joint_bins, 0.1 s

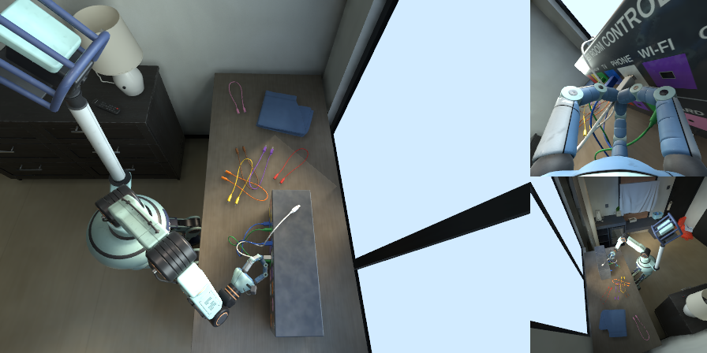R joints 54 50 102 92 96 0, 443 -258 166, 80 60 -2, 20 -31 -93, 0, tips 0 -8 133, 6 3 129, -6 7 134. Torso joints 217. Base. Camera 369 -411 1208, 13 43 -89, 98 -20 5

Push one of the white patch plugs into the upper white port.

127 128 127 129 128 129 28 128 128 128 128 128 128 128 128 128 128 128 128 128
